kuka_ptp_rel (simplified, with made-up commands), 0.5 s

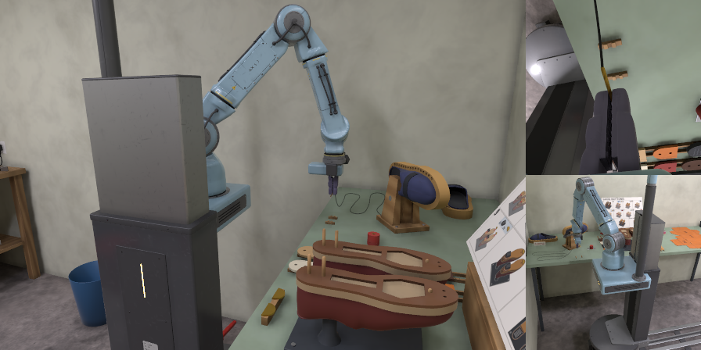R joints 58 38 -5 125 6 20 102, 252 -362 901, 1 0 -100, 0 -100 0, 1. Torso joints 581. Base. Camera -826 -557 1222, 90 36 -24, 37 -93 -2

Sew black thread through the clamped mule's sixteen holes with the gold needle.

PTP_REL {A1 1.56, A2 -0.67, A3 1.42, A4 -1.70, A5 -4.93, A6 3.10, A7 -6.93}
GRIP(0.0)
